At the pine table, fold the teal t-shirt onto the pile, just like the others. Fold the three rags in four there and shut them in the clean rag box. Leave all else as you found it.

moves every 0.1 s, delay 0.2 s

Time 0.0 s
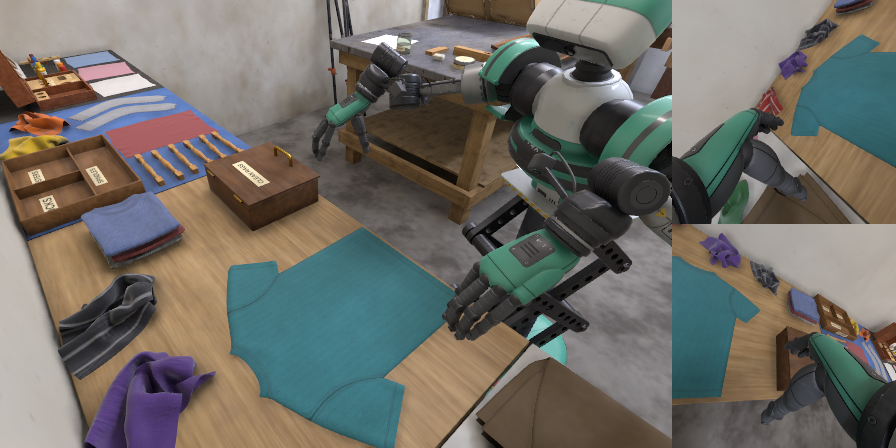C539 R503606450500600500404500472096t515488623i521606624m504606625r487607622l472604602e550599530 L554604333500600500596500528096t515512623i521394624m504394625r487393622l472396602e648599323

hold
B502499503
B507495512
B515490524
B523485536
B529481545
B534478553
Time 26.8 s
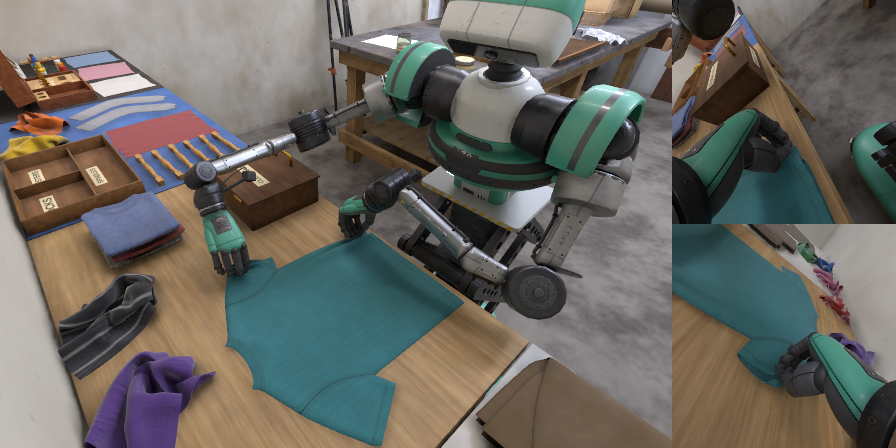C539 R445653400504600496553495415000t516548621i521557625m505555624r488551622l472554609e481609485 L515656435503600498567497425000t515448619i521445624m505448623r488449622l472447609e589631365

R507478490502500502500 L503493497503500503500
R509482489502500501500 L502493497503500502500
R509484489502500501500 L502494497503500502500t506472480
R510487489503500502500 L503494497503500503500l500501500
R511487487503500503500 L505494496503500503500
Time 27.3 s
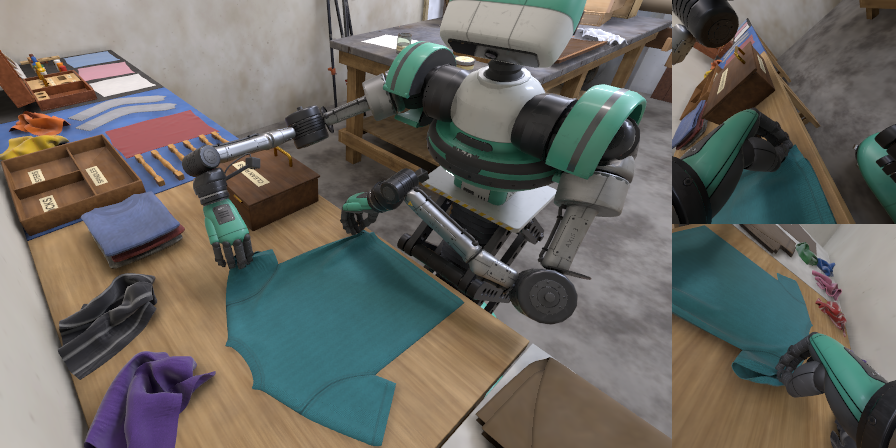C539 R450642395501600500553499415000t516548621i521557625m505555624r488551622l472554609e480606483 L516652434498600503567504425000t515448619i522445624m504448623r488449622l472447609e593631363

R512488486503500503500 L505495494503500503500
R513489485503500503500 L505495493504500503500
R514491483503500502500 L506495493504500503500
R515492482503500502500 L507495493504500503500
R516493481503500503500 L508496492503500502500
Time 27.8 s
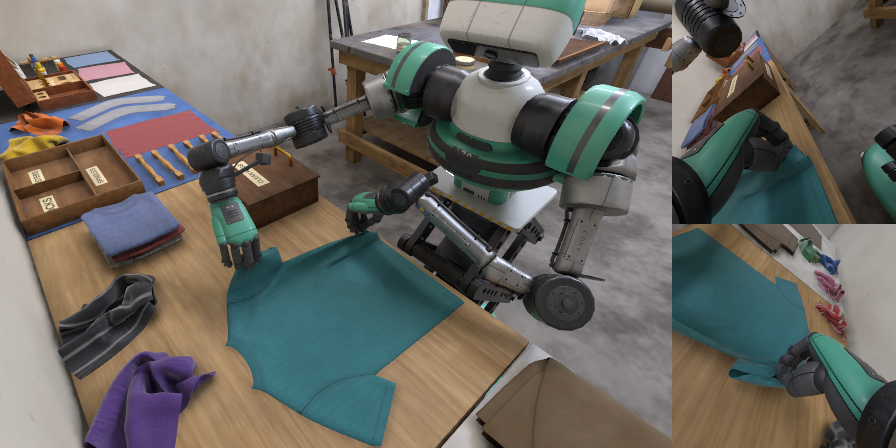C539 R456635388496600505553507415000t516548621i521557625m505555624r488551622l472554609e480603478 L518649431492599509566512426000t515448619i522445624m504448623r488449622l472448609e599632360

R516494481503500503500 L508496491503500502500
R514496484503500502500 L507497493503500502500
R510497488502500502500 L505498494502500502500
R505500494
R502500498
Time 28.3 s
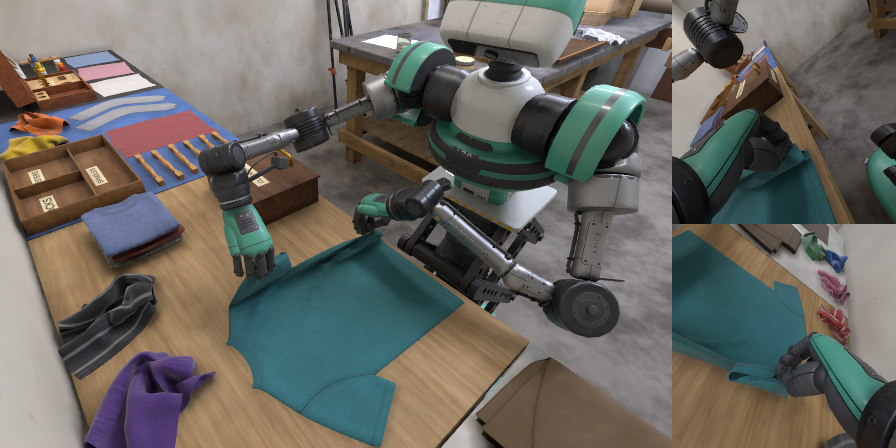C539 R464632379492599511552513416000t516548621i521557625m505556624r488551622l472554609e481601470 L522648427487598515565519427000t515448619i522445624m504448623r488449622l472448609e607632357

hold
hold
hold
hold
hold
hold
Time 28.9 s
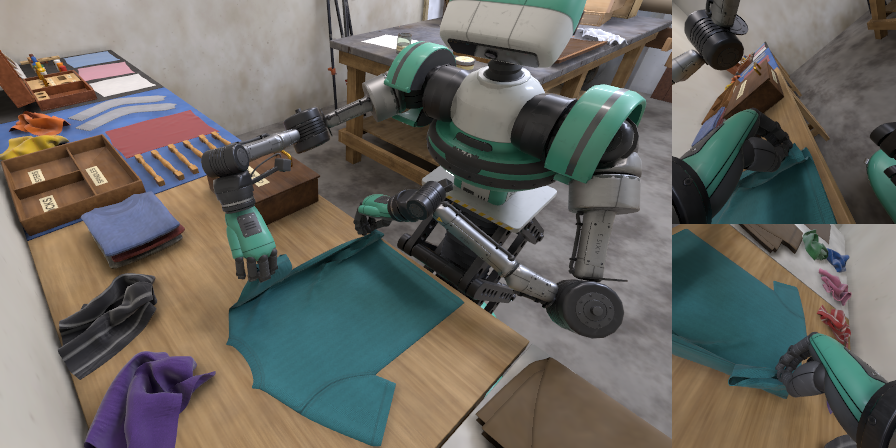C539 R465632378491599511552514416000t516548621i521557625m505556624r488551622l472554609e481601469 L522647427487598515565520427000t515448619i522445624m504448623r488449622l472448609e609632357

R503500496501500501500 L502500498501500501500
R508500490502499501500 L504500496502500502500
R512501484503498502500e502493484 L506500493503500502500
R515503481505497503500 L507500492504500503500
R515505480505497504500 L507500491504500503500
R515506481505497504500 L507500492504500503500
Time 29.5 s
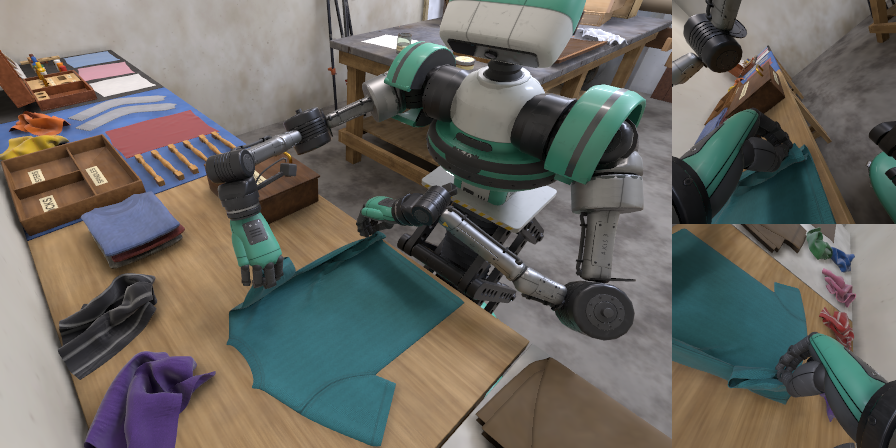C539 R468633374488598514553518417000t516548621i521557625m505556624r488551622l472554609e482600465 L524647425484597518565524428000t515448619i522445624m504448623r488449622l472448609e612632356

R514507482505497504500 L507500493504500503500
R513509483505497503500 L506500493504500504500
R512510484505497503500 L505501493504500504500
R512511485505497504500 L505502493504500503500
R511513486505497504500 L506503494504501503500
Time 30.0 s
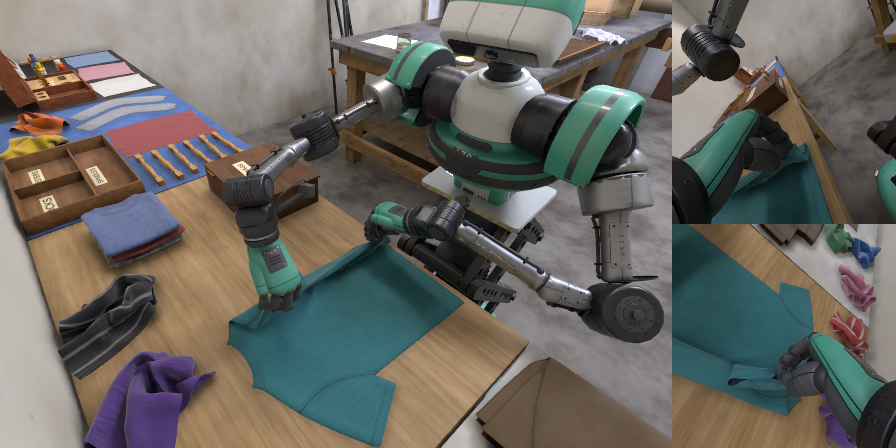C539 R476637365481595523556530423000t516548621i521557625m505556625r488551622l472554609e487597452 L527648421478594525563533430000t515448619i522445624m504448623r488449622l472448609e622630354

R510516487506497504500 L505504495505501503500
R509519487506497504500 L505506495505500503500
R508521488506497504500 L504507495504500503500
R507518491505497503500 L503506496503500503500
R504513495504498502500 L502504498502500502500
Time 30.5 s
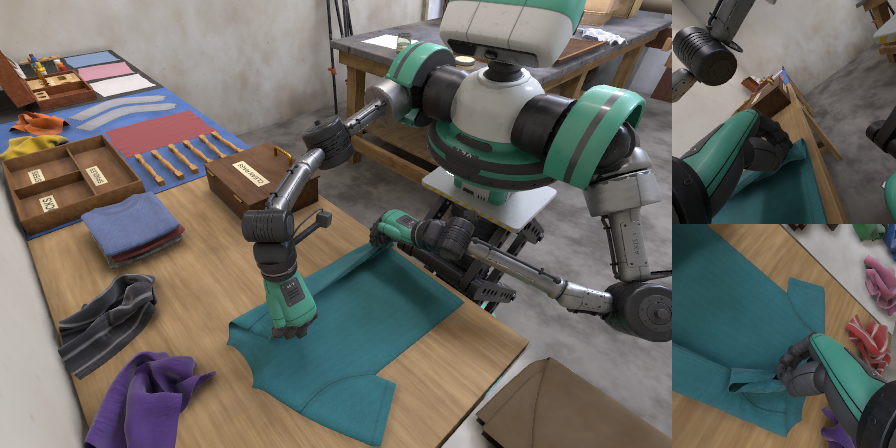C539 R481646358473591532558542430000t516548621i521557625m505556625r488551622l472554609e495595440 L530650418472591532560542432000t515448619i522445624m504448623r488449622l472448609e631629353

R502506498502499501500 L501502500
L500501500
hold
hold
R500500500
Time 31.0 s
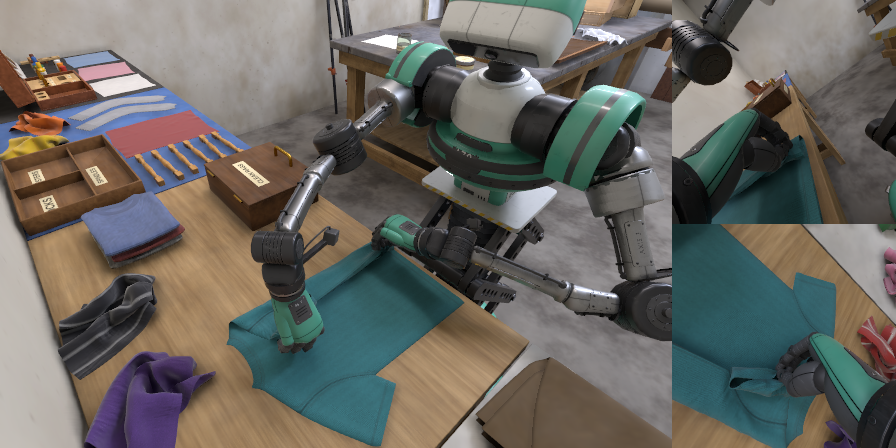C539 R483650356469588535558547434000t516548621i521557625m505556625r488551622l472554609e502595434 L530651417470589534559546433000t515448619i522445624m504448623r488449622l472448609e634629354

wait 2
R502501498e501495498 L503500498
R504503496t505532479e503494496 L505501496t506473482i498522489
R504502495t503523487i498481492m500491496r500501500l500501500e504495495 L505501495t504481489i498517493m500505498r500499500l500498500
R504501496t500504498i499492497m499498499r500505500l500505500e505497495 L504501495t502500500i499506498m500498501r500495500l500494500
R503500496t500489503i501500500m499502500r500507500l500507500e504496496 L503500497t501515504i500499500m500494502r500493500l500493500
